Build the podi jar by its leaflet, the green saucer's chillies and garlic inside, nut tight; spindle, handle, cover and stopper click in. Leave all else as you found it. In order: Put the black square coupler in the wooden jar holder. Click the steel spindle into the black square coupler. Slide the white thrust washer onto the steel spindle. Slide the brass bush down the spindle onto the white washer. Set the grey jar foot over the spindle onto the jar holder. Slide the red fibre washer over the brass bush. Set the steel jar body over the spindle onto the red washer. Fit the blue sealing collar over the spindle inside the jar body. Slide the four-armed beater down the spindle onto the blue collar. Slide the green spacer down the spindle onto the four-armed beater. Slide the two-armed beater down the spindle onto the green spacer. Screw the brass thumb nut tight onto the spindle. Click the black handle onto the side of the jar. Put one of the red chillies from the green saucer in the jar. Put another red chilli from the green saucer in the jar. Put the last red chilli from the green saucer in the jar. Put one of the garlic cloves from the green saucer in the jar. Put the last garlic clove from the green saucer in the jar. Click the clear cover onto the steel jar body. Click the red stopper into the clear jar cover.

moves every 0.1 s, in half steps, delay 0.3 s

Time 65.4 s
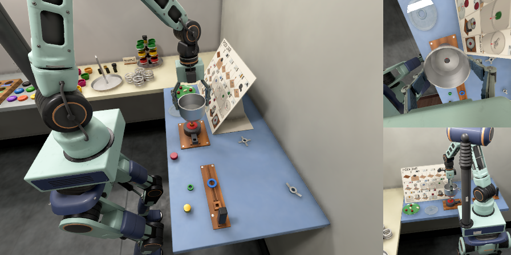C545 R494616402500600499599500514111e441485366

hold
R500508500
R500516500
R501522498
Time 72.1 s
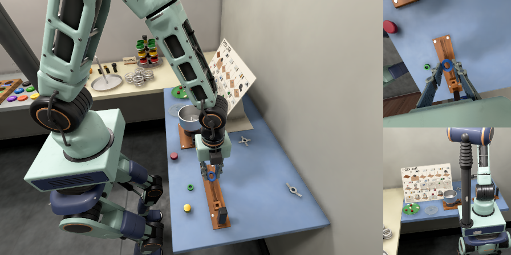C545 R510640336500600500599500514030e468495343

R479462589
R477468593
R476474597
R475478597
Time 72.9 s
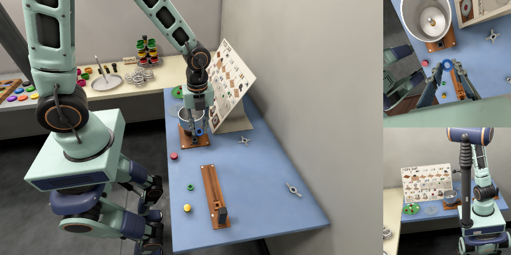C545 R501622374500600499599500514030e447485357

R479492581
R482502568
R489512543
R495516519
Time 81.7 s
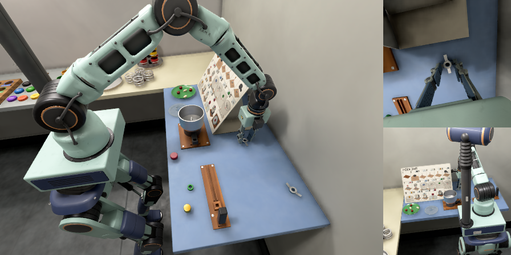C545 R552652384497599512597500523034e490523366

hold
hold
hold
hold
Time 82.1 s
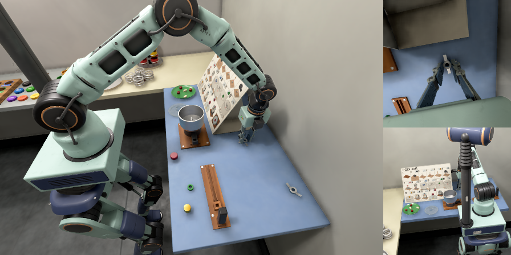C545 R552652384497599512597500523023e490523366

hold
R500490500
R498478499
R496458499
R492438498500502500500
R478422496e459446499
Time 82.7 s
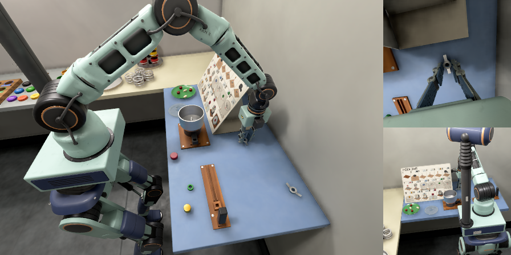C545 R552651384497599512597500523023e490523366

R460416494499504502500e447436498
R444420493e440430492
R432430490499502502500e435430489
R419446493499504502500e430436490
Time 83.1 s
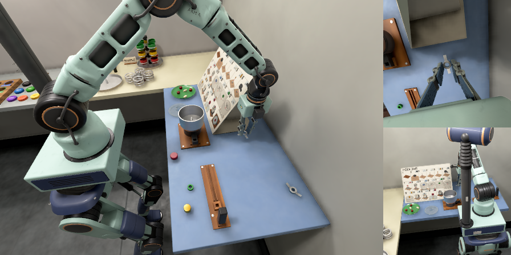C545 R547634383498599513598499521023e480510365

R409458499499504502500e426442489
R404468510e428448491
R406476521499502502500e431456494
R408482534499504502500e434464499
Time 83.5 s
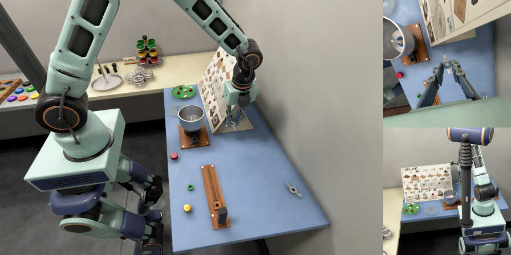C545 R533623382498599513598499519023e469499363

R412486545499504502500
R418488553
R425492559501502502500
R436500555501504502500
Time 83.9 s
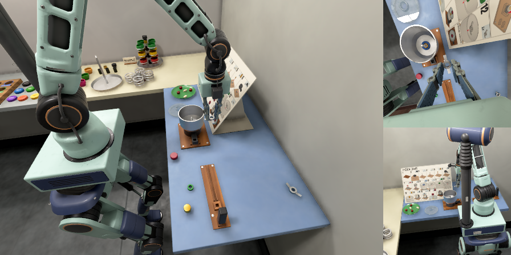C545 R510617389499599512599499516023e449487362

R450508547
R469514531
R486516513
R497510503
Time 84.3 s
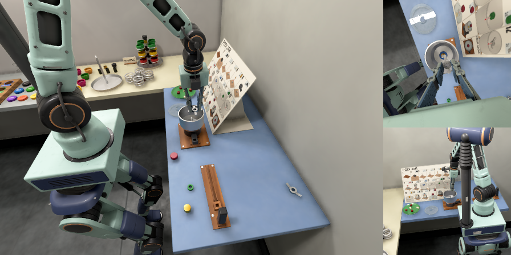C545 R495617400499599512599500514023e442484363

R500504500
hold
hold
R500510500
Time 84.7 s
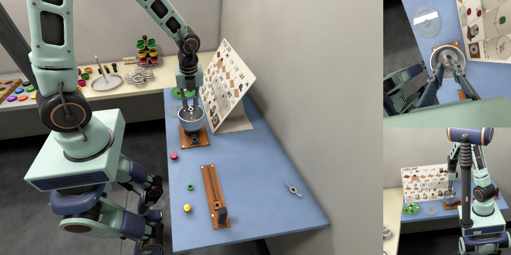C545 R494619402498599513599500514023e443485364

R500520500
R500534500
R500542500
R500540500
R500534500
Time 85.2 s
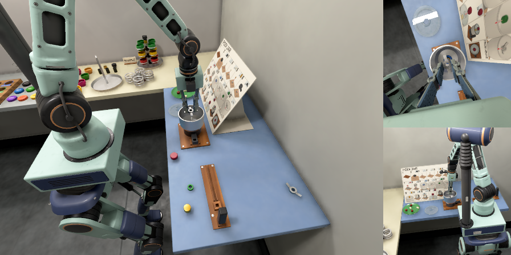C545 R494621402498599513599500514023e444486365

R500530500
R500530500
R500530500
R500528500
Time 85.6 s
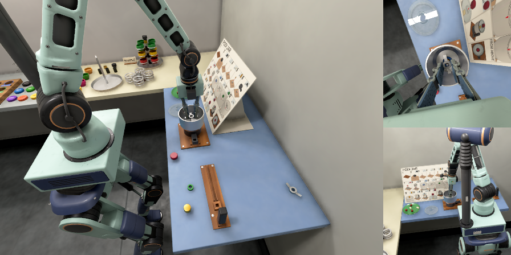C545 R494630402498599513599500514023e450489368

R500522500
R500514500500500500511
R500506500
R500502500
